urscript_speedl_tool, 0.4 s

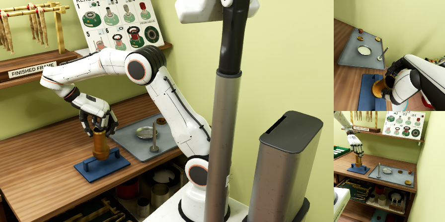R -264 750 1213, 2 100 1, 99 -2 17, 44, tips 23 35 176, 34 100 178, 9 101 178, -14 60 80, -31 59 73. Base. Camera 923, 1 47 88, 100 -2 0

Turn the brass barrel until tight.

speedl(in_tool([0.002, 0.001, 0.001, 0.01, -0.03, 1.66]), a=5)
rq_move(200)
set_thumb([0.000, 0.000, 0.000])
set_index([0.000, 0.000, 0.000])
set_middle([0.000, 0.000, 0.000])
set_ring([0.000, 0.003, -0.002])
set_little([0.000, 0.000, 0.000])
set_base([0.000, 0.000, 0.000])
